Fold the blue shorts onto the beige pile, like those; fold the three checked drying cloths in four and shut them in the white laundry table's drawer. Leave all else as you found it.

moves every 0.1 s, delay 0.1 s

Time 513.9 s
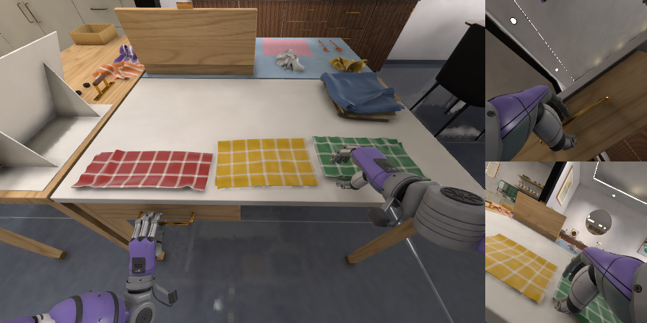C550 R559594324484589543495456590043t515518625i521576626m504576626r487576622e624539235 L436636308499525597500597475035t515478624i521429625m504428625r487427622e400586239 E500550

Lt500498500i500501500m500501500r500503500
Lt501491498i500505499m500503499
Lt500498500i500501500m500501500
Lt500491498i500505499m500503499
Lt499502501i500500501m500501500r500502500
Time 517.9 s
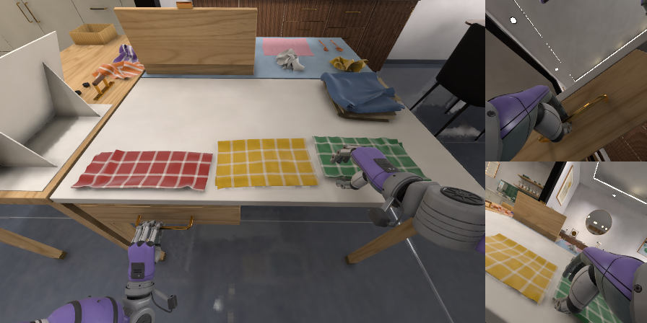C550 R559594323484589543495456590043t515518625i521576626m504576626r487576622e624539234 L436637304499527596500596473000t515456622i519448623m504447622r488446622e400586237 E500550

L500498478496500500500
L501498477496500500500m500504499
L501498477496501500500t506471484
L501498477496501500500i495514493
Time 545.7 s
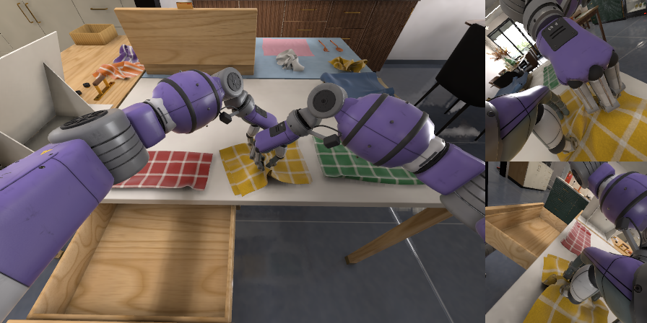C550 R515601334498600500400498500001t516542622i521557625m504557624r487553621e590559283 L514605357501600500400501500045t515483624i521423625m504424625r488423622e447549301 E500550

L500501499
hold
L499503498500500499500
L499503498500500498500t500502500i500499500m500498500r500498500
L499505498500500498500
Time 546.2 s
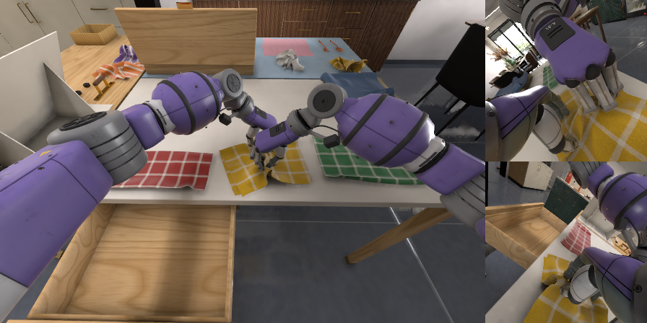C550 R515601334498600500400498500001t516542622i521557625m504557624r487553621e590559283 L514606356502600500400502500045t515483624i521423625m504423625r488423622e446550301 E500550

L499505499
L499506499
L500505500
L500504500
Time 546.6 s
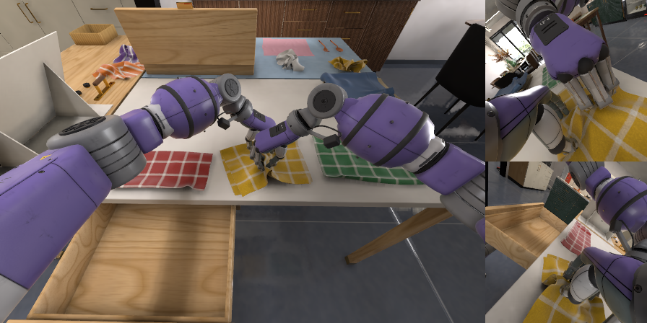C550 R515601334498600500400498500001t516542622i521557625m504557624r487554622e590559283 L514608356503600500400503500048t515485624i521422625m504422625r488421622e446551300 E500550

L500504500
hold
Lt500500501
hold
Lt500499501
hold
L499504500t500497500i500501500m500501500r500505500
L498504500t500492499i500504500m500502500r500506500
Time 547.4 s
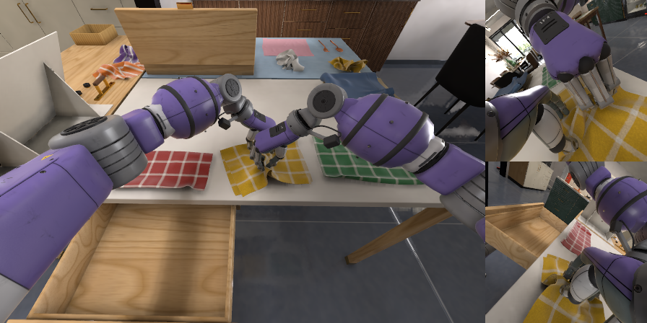C549 R515601334498600500400498500001t516542622i521557625m504557624r487554622e590559284 L514608356503600500400503499048t515485625i521422625m504422625r488421622e446551301 E500550

Lt501487498i500507500m500504500
L498504499t501487498i500507500r500503500
L498503499t501489498i500506499m500505499r500503500
L498503500t501491498i500506499m500505499r500505500
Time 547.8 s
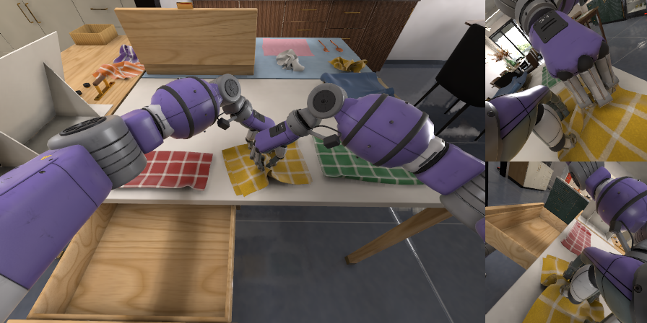C549 R515601334498600500400498500001t516542622i521557625m504557624r487554622e590559283 L513608356503600500400503500034t515475623i521428625m504425625r488427622e446552300 E500550

L498502500i500505499m500505499r500505500
Lt500495500i500504500
L498501499t500496500i500503500m500503500r500503500
L498501499i500503500m500503500r500503500
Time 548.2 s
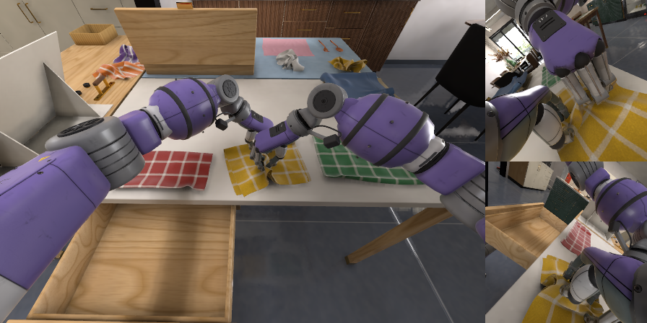C549 R515601334498600500400498500001t516542622i521557625m504557624r487553621e590559283 L512608356503600500400503500020t516467622i521434624m504430624r488432622e445552300 E500550

L498501500t500496499i500504499m500504500r500503500
L498501500r500503500
L498501500t500496500i500503500m500503500r500503500
L498501500i500503500
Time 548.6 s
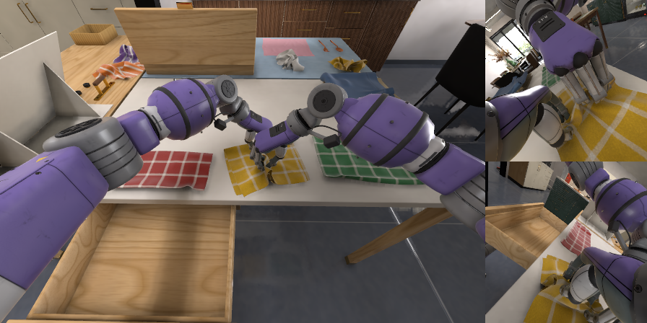C549 R515601334498600500400498500001t516542622i521557625m504557624r487553621e590559283 L512608356503600500400503500013t516464621i521437624m504434624r488435622e444552300 E500550

L498501500t500497500m500502500r500502500
L497501500t500496499i499504499m500503500r500503500
hold
L497501500i500504499m500503500r500503500
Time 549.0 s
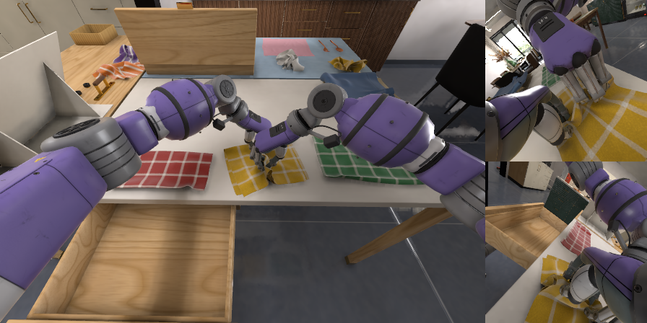C549 R515601334498600500400498500001t516542622i521557625m504557624r487553622e590559283 L511608356503600500400503500009t516461622i521439624m504436624r488438622e443552300 E500550

Lt500497500
L498501500r500502500
L498501500i500504500m500502500
L497502500t500497499r500502499
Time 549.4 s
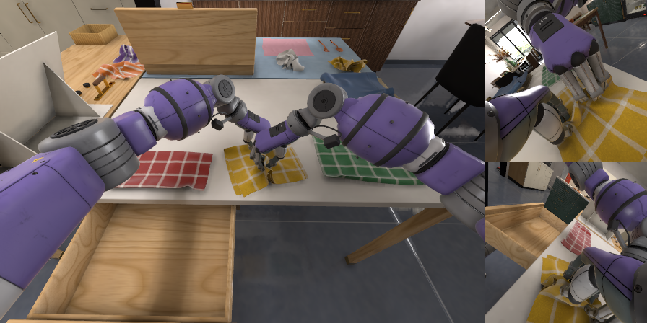C549 R515601334498600500400498500001t516542622i521557625m504557624r487553622e590559283 L510608356503600500400503500005t516459622i521440624m504438624r488441622e442552300 E500550

L497502500t500497499i499505499m501503499r500502499
L497502500t500496499i499506498m501503499r500503500
L497502500r500502500
L497502501
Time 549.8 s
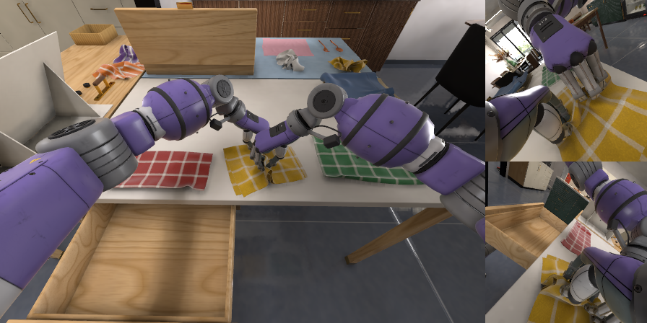C549 R515601334498600500400498500001t516542622i521557625m504557624r487554622e590559283 L509608356504600500400504500003t516458622i520441624m504439624r487443622e442552300 E500550

hold
L498501500
L498501500500500500500
Lt500496499m500503500r500501500
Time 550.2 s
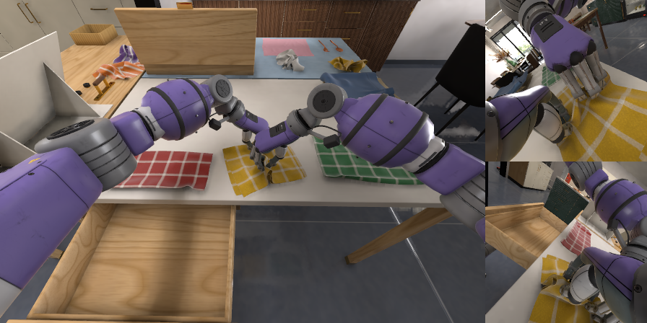C549 R515601334498600500400498500001t516542622i521557625m504557624r487554622e590559283 L509608356504600500400504500003t516458622i520441624m505440624r488444622e441552300 E500550

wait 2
Li500506499m500503499r500501500
hold
Lt500495498r500501500
L500501501i500507498m500504499r500501500
R499500500 L500499501
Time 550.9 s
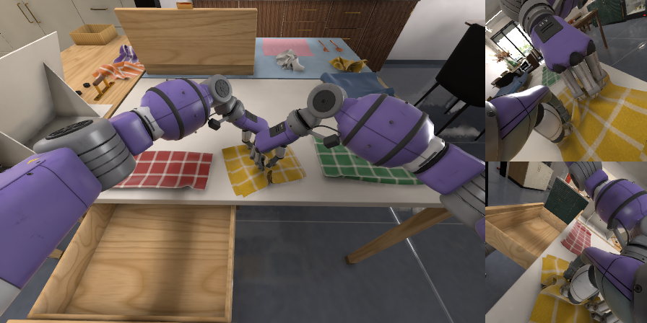C549 R515601334498600500400498500001t516542622i521557625m504557624r487554622e590559283 L509608356504600500400504500002t516458622i520441625m504441625r487445622e441552300 E500550

L501496500r500501500
R498499500 L502491500500499500500t500494498e497492502
R497498500 L503487500500498501500r500501500
R496497500 L503483500
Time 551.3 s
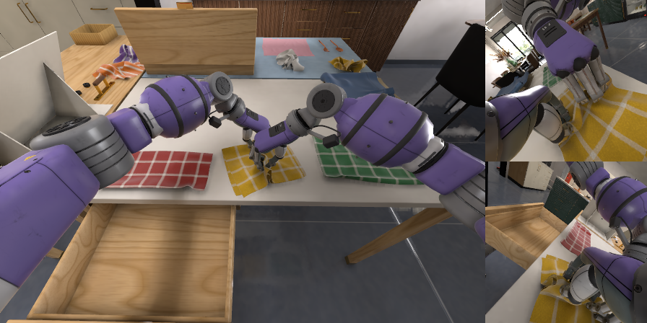C550 R514601334498600500400498500001t516542622i521557625m504557624r487554622e590559284 L509605356504600500400504499001t516458622i521443625m504442625r487446622e441551300 E500550

R496496499500500499500 L503481499
R496492498 L503480498
R497488498 L502480498500501501500
R497484498 L501481498
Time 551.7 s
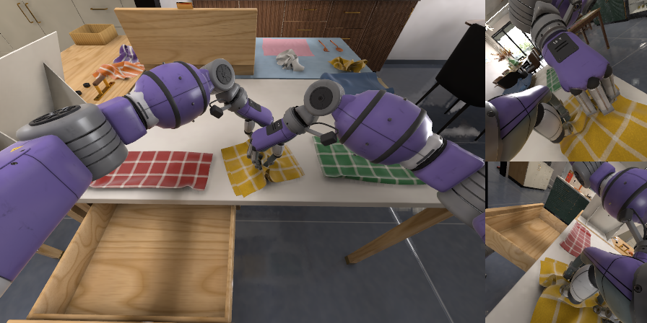C550 R513598333499600500400499500001t516542622i521557625m504557624r487553621e589558284 L510598355503600500400503498001t516458622i521443625m504442625r487446622e440547301 E500550

R497482498 L501481498
R497481497 L501482497i500506498
R498480497 L500482497500501501500
R498481497500500499500 L500483497
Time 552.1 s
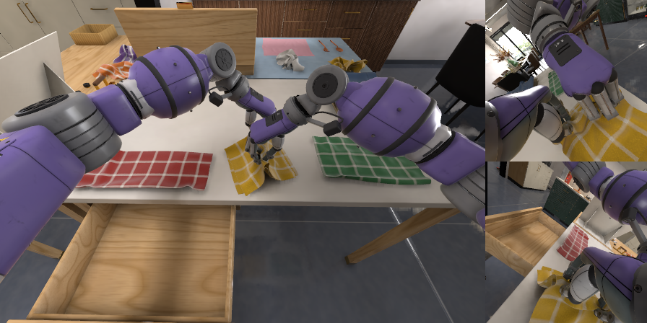C550 R512591332499600500400499500001t516542622i521557625m504557624r487553621e589556286 L511590354502600500400502499001t516458622i521443625m504442625r487446622e438543302 E500550

R498481497 L500481497
R497480496e501489504 L500481496
R497481495e501489504 L499481495
R497481495e501490504 L498481495e494487501
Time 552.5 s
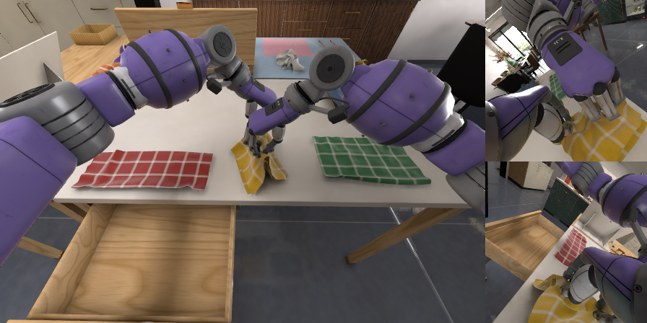C550 R511583331500600500400500500001t516542622i521557625m504557624r487553621e589552287 L511583353501600500400501499001t516458622i521443625m504442625r487446622e437540302 E500550

R497481495 L497481495499500501500
R497481495 L497481495
R498482495 L497482494
R498483495 L497484494
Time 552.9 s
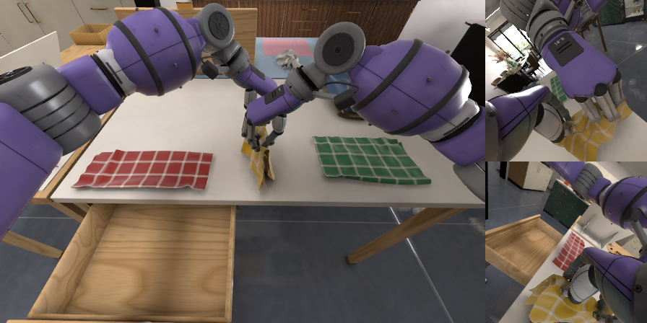C550 R510575329500600500400500500001t516542622i521557625m504557624r487553621e589548288 L509575351500600500400500499001t516458622i521443625m504442625r487446622e435535302 E500550

R498486495 L497486495
R498490496 L498490496
R499492497 L498492498
R499496499 L499496499
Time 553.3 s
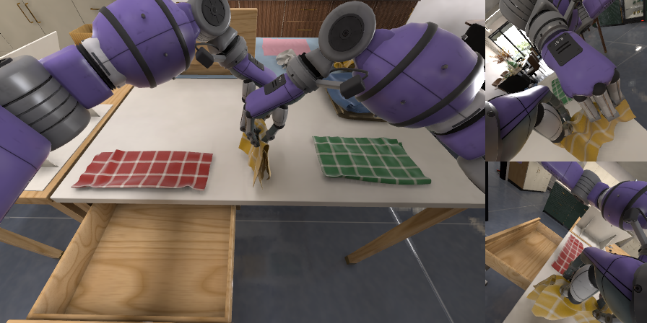C549 R509570327500600500400500500001t516542622i521557625m504557624r487553621e589546289 L508569349500600500400500499001t516458622i521443625m504442625r487446622e432533302 E500550

hold
hold
R500500500500500499500
hold
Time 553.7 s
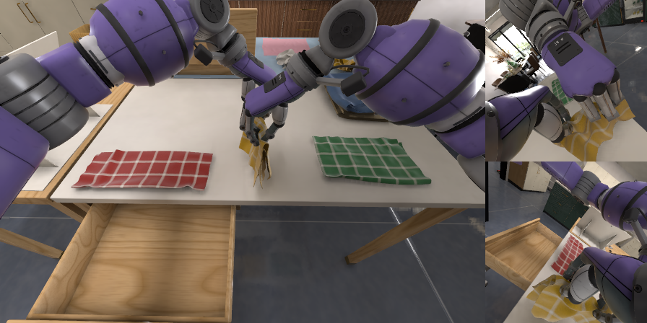C550 R509569327500600500400500500001t516542622i521557625m504557624r487553621e589545289 L508569349500600500400500499001t516458622i521443625m504442625r487446622e432532302 E500550

hold
hold
hold
hold
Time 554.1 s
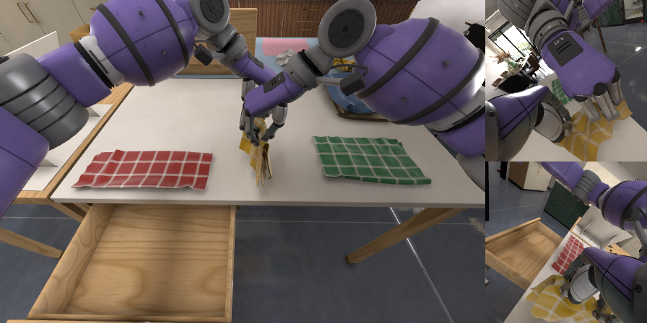C550 R509569327500600500400500500001t516542622i521557625m504557624r487553621e589545290 L508569349500600499400500499001t516458622i521443625m504442625r487446622e432532302 E500550

hold
hold
hold
hold
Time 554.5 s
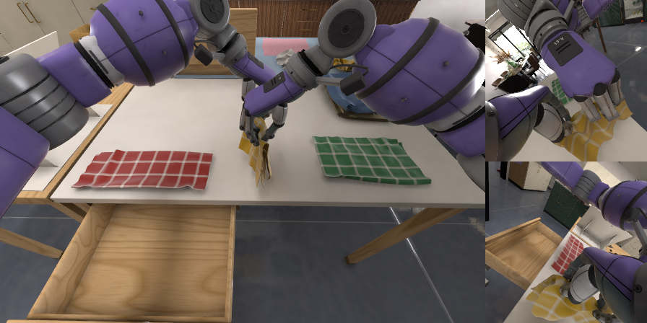C550 R509569327500600500400500500001t516542622i521557625m504557624r487553621e589545290 L508569349500600499400500499001t516458622i521443625m504442625r487446622e432532302 E500550

hold
hold
hold
R500500495 L500500496
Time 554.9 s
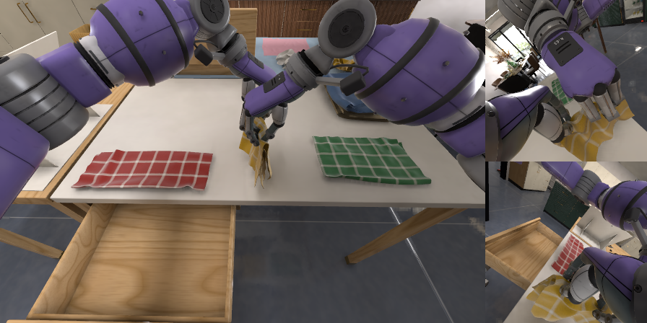C550 R509569327500600500400500500001t516542622i521557625m504557624r487553621e589545290 L508569349500600499400500499001t516458622i521443625m504442625r487446622e432532302 E500550

R499500490 L499500491
R498500484 L498500485
R497501479 L497501480
R496501474 L496501475
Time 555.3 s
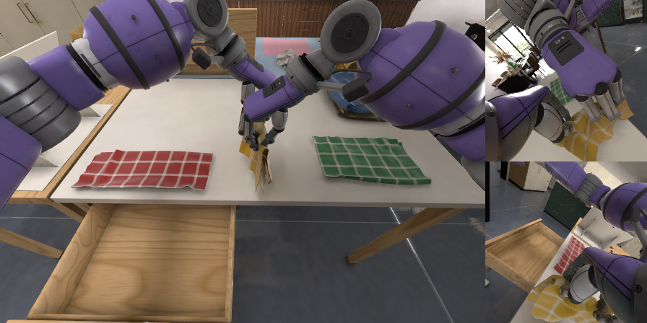C550 R508569322500600500400500500001t516542622i521557625m504557624r487553621e590546289 L508569344500600500400500499001t516458622i521443625m504442625r487446622e429533301 E500550

R495501471 L494501472e479499493
R493502468 L493502470
R492503468 L492502470
R491503469e504500497 L491503470
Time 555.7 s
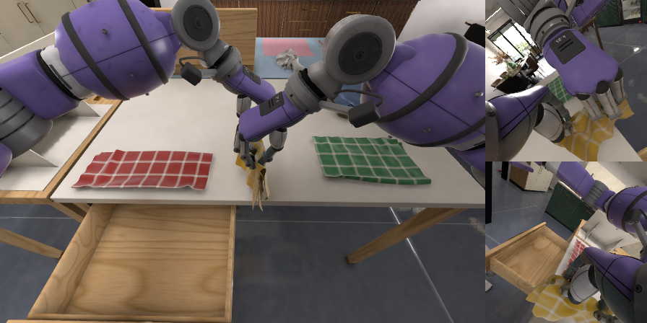C549 R506570309500600501400500500001t516542622i521557625m504557624r487553621e593547286 L505570333500600500400500499001t516458622i521443625m504442625r487446622e421533298 E500550

R491502470 L490503471
R490503470 L490504471
R489504471 L489503471
R487504471 L488504471
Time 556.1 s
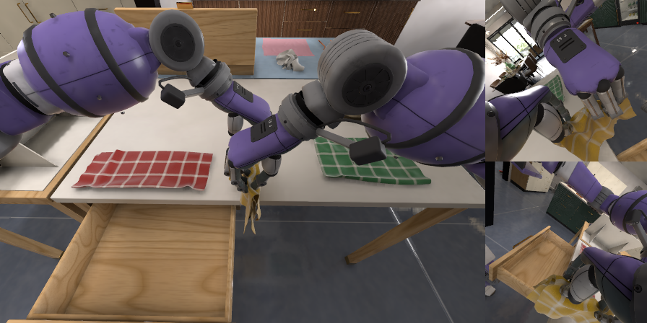C549 R502571297501600500400501500001t516542622i521557625m504557624r487553621e594547285 L501571321500600500400500499001t516458622i521443625m504442625r487446622e412534294 E500550

R486505471 L486505471e479500486
R485506471 L485506472e478498485
R484506473 L484506473e479500484
R482507474 L482507474
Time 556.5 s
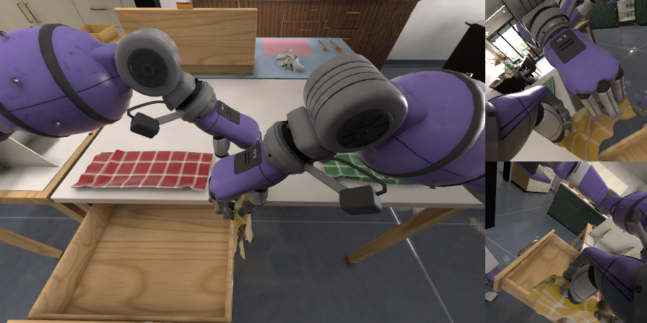C549 R496573285501600500400501500001t516542622i521557625m504557624r487553621e591549287 L496573309500600500400500499001t516458622i521443625m504442625r487446622e403534288 E500550

R480508477 L480508477
R476510480 L477510480
R474510484 L474510484
R473510488 L473510488500500500500
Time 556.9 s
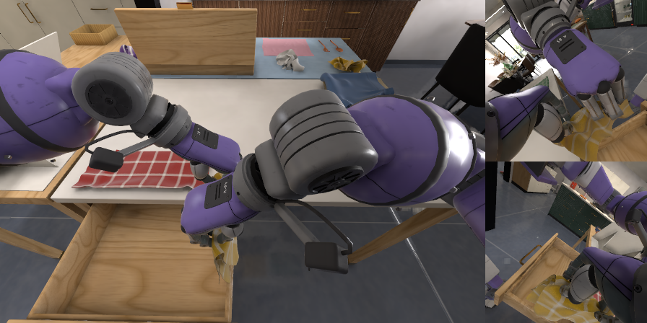C549 R487577276501600500400501500001t516542622i521557625m504557624r487553621e581553292 L487577300500600500400500499001t516458622i521443625m504442625r487446622e394536280 E500550

R471511490 L471511491
R471511492 L471511493
R471511493501500501500 L471511493
R471512495 L471512494501500500500
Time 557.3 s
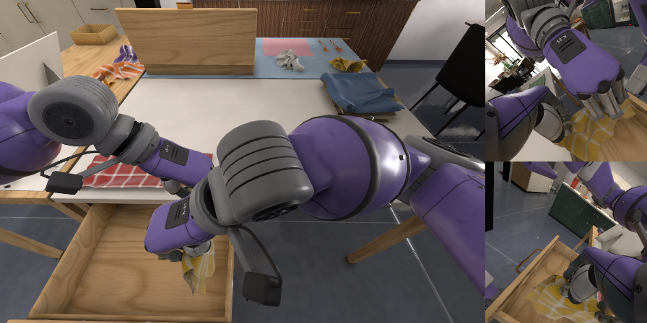C550 R475581272501600500400501500001t516542622i521557625m504557624r487553621e568557295 L475581296500600500400500499001t516458622i521443625m504442625r487446622e385537268 E500550

R471512496 L471512496
R471512497501500500500 L470512497
R471512498 L470512499501500501500
R471513500 L471513500
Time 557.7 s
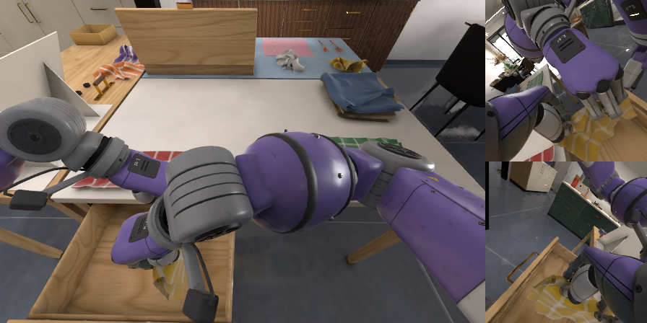C550 R463586271501600501400501500001t516542622i521557625m504557624r487553621e555561296 L463586294500600501400500499001t516458622i521443625m504442625r487446622e379536256 E500550

R471513500501500501500 L471513500
R471513500502500501500e474503499 L471513500501500500500
R471513500 L471513500
R471514500502500500500e475499499 L471514500501500500500
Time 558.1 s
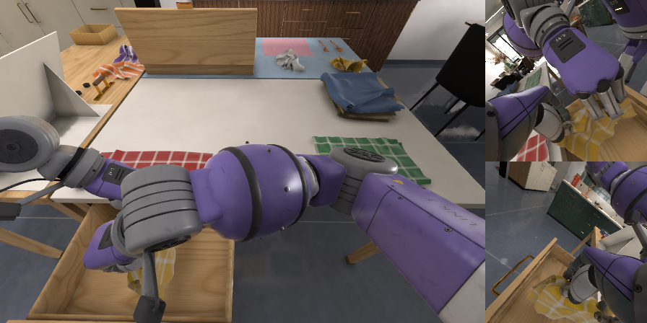C550 R451592271500600503400500500001t516542622i521557625m504557624r487553621e544563296 L451591294500600503400500499001t516458622i521443625m504442625r487446622e375534246 E500550

R472514500e476497498 L472514500501500500500
R472515500e476500496 L472516499
R472516500501500501500e477504493 L472516499501500501500
R473517499502500501500 L472517499501500501500
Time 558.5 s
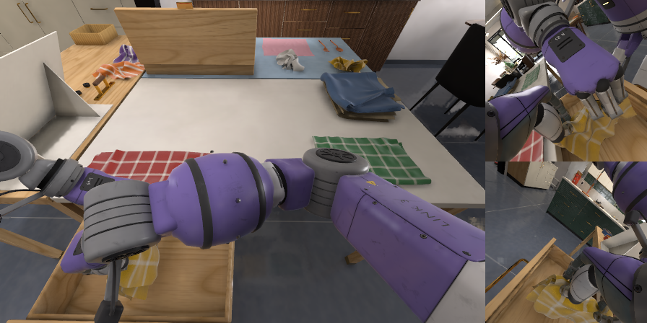C550 R439598271501600504400501500001t516542622i521557625m504557624r487553621e534562295 L439598294500600504400500499001t516458622i521443625m504442625r487446622e373532238 E500550

R474517499 L473517500502500500500
R477516500 L476516500
R481513500501500500500 L481514500
R485511500 L485511500
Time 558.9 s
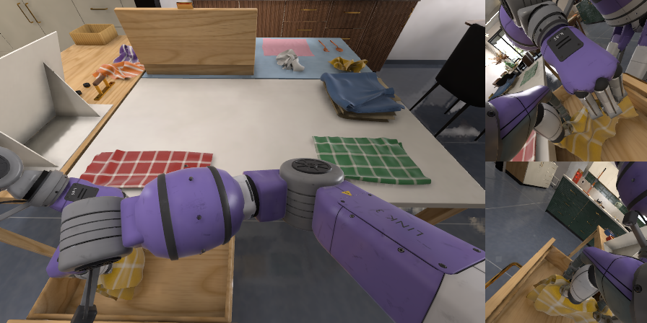C549 R429605271501600506400501500001t516542622i521557625m504557624r487553621e525565291 L428604294500600506400500499001t516458622i521443625m504442625r487446622e373531234 E500550

R489508500501500501500 L490508500501500501500
L495504500
R499501500
L500500500
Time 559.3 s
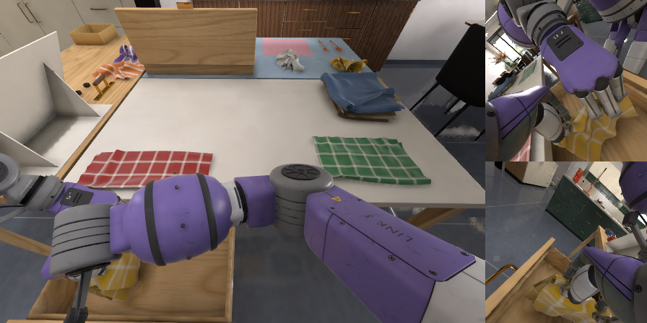C549 R425608271500600507400500500001t516542622i521557625m504557624r487553621e521566289 L425607294499600507400499500001t516458622i521443625m504442625r487446622e372531233 E500550

hold
hold
hold
hold
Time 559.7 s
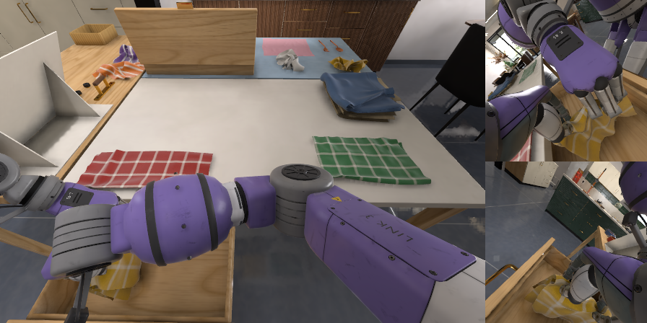C550 R425608271500600507400500500001t516542622i521557625m504557624r487553621e521566289 L425607294499600507400499499001t516458622i521443625m504442625r487446622e372531233 E500550

hold
hold
hold
hold
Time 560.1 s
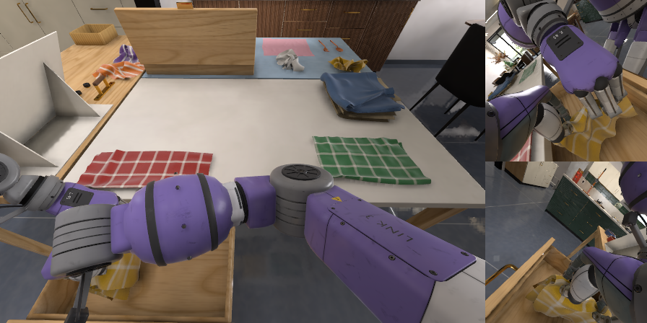C550 R425608271500600507400500500001t516542622i521557625m504557624r487553621e521566289 L425607294499600507400499499001t516458622i521443625m504442625r487446622e372531233 E500550

L500500500500500499500
hold
hold
hold
